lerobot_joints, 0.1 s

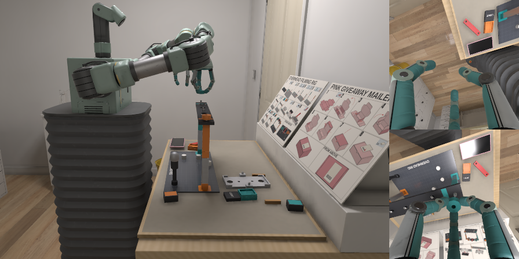R joints 104 2 -74 86 -128 136 173, 431 69 317, 0 -1 -100, 71 70 -1, 23, tips 0 -20 146, 17 9 146, -17 9 146. L joints 134 69 -105 118 -113 133 -76, 356 361 322, 0 -1 -100, 20 -98 1, 61, tips 0 19 149, 43 -24 146, -42 -23 147. Torso joints 425. Base. Camera 391 -1153 455, 1 97 -25, 100 -1 1
{"right_j1.pos": 104.3, "right_j2.pos": 1.5, "right_j3.pos": -74.0, "right_j4.pos": 86.4, "right_j5.pos": -127.6, "right_j6.pos": 136.4, "right_j7.pos": 173.2, "right_grip.pos": 16, "right_thumb_x.pos": 0.0, "right_thumb_y.pos": -20.1, "right_thumb_z.pos": 146.3, "right_index_x.pos": 17.1, "right_index_y.pos": 9.4, "right_index_z.pos": 146.1, "right_middle_x.pos": -17.0, "right_middle_y.pos": 9.2, "right_middle_z.pos": 146.0, "left_j1.pos": 133.6, "left_j2.pos": 68.5, "left_j3.pos": -105.1, "left_j4.pos": 117.9, "left_j5.pos": -112.6, "left_j6.pos": 132.5, "left_j7.pos": -76.3, "left_grip.pos": 43, "left_thumb_x.pos": 0.0, "left_thumb_y.pos": 19.3, "left_thumb_z.pos": 148.9, "left_index_x.pos": 42.6, "left_index_y.pos": -23.8, "left_index_z.pos": 146.5, "left_middle_x.pos": -41.9, "left_middle_y.pos": -23.1, "left_middle_z.pos": 146.8, "t1.pos": 425.0, "forward.pos": 0.0, "left.pos": 0.0, "turn_left.pos": 0.0}

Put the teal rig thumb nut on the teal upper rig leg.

{"right_j1.pos": 103.3, "right_j2.pos": 1.0, "right_j3.pos": -73.6, "right_j4.pos": 86.7, "right_j5.pos": -128.6, "right_j6.pos": 136.3, "right_j7.pos": 173.6, "right_grip.pos": 6, "right_thumb_x.pos": 0.0, "right_thumb_y.pos": -9.6, "right_thumb_z.pos": 142.0, "right_index_x.pos": 5.5, "right_index_y.pos": 1.6, "right_index_z.pos": 140.1, "right_middle_x.pos": -6.7, "right_middle_y.pos": 2.1, "right_middle_z.pos": 140.7, "left_j1.pos": 133.6, "left_j2.pos": 68.5, "left_j3.pos": -105.0, "left_j4.pos": 117.9, "left_j5.pos": -112.6, "left_j6.pos": 132.5, "left_j7.pos": -76.2, "left_grip.pos": 43, "left_thumb_x.pos": 0.0, "left_thumb_y.pos": 19.3, "left_thumb_z.pos": 149.2, "left_index_x.pos": 42.9, "left_index_y.pos": -24.2, "left_index_z.pos": 146.3, "left_middle_x.pos": -41.7, "left_middle_y.pos": -22.8, "left_middle_z.pos": 146.7, "t1.pos": 425.0, "forward.pos": 0.0, "left.pos": 0.0, "turn_left.pos": 0.0}
